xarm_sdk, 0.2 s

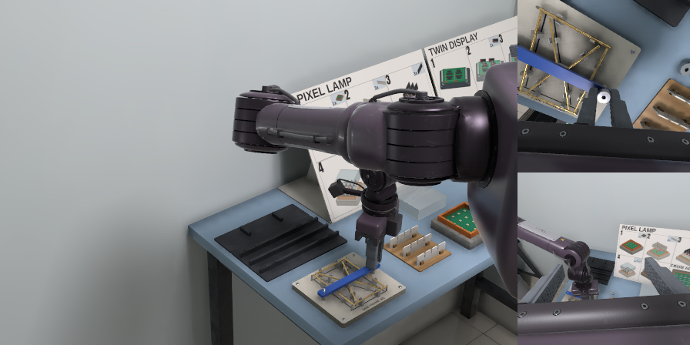R 429 -11 463, 49 79 -37, 85 -53 -2, 110. L 431 191 42, 0 0 -100, 85 -52 0, 17. Base. Camera -803 468 991, 86 -3 -51, -4 -100 0
right.set_servo_cartesian([428.7, -11.3, 463.2, -177.5, -68.4, 55.6])
right.set_gripper_position(850)
left.set_servo_cartesian([431.4, 191.3, 42.4, -179.8, 0.1, 58.4])
left.set_gripper_position(129)
base.move(0.0, 0.0, 0.0)

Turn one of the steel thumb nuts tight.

right.set_servo_cartesian([428.9, -11.0, 462.9, -177.5, -68.4, 55.6])
left.set_servo_cartesian([432.3, 191.1, 42.8, -179.8, -0.3, 31.7])
left.set_gripper_position(0)
base.move(0.0, 0.1, 0.0)
